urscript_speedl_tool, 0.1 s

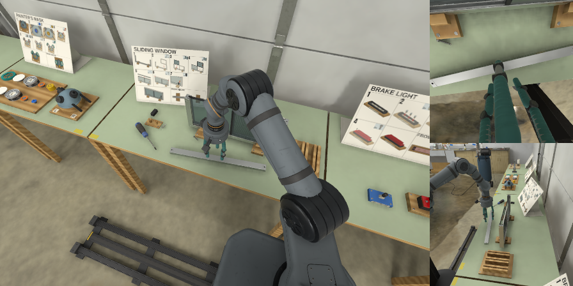R 4 804 507, 0 100 1, 95 0 30, 62. Base. Camera 880, 0 82 57, 100 0 0

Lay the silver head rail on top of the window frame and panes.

speedl(in_tool([-0.005, -0.001, 0.070, 0.00, 0.00, 0.00]), a=5)
rq_move(133)
set_base([0.000, 0.000, 0.00])
